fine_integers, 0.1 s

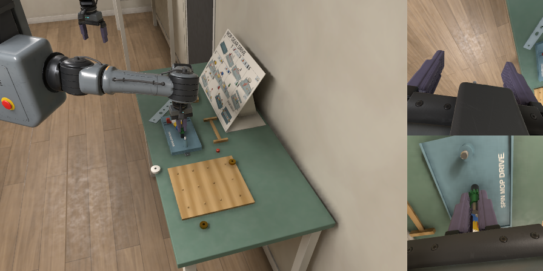R 365 -461 76, 0 0 -100, -56 83 0, 15. L 530 20 372, 0 0 -100, 0 -100 0, 94. Base. Camera -751 -927 1067, 72 23 -65, 31 -95 0
36499,-46096,7594,9236,-29995,61,1454,52950,1957,37179,31413,2,5,9400,0,0,0

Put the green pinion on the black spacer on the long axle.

36500,-46100,7624,9228,-30016,59,2454,52953,1952,37155,31412,3,5,9400,-2,-2,0
